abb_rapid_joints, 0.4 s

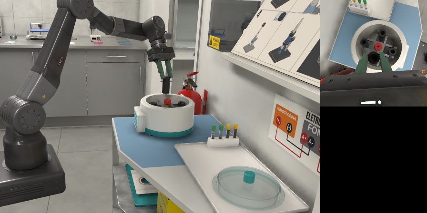R joints -19 38 62 -29 87 -75, 636 23 220, 5 -49 -87, -99 -12 1, 29. Torso joints 407. Base. Camera -16 -1128 532, 45 83 -32, 88 -46 5
MoveAbsJ [-18.8,37.8,62.4,-28.9,87.4,-74.7], vmax, fine, tool0;
g_MoveTo 29.3;
Set_torso [406.8];
Set_base [0.0,0.0,0.0];

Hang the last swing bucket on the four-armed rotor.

MoveAbsJ [-20.2,39.7,64.4,-28.8,84.2,-71.4], vmax, fine, tool0;
g_MoveTo 21.2;
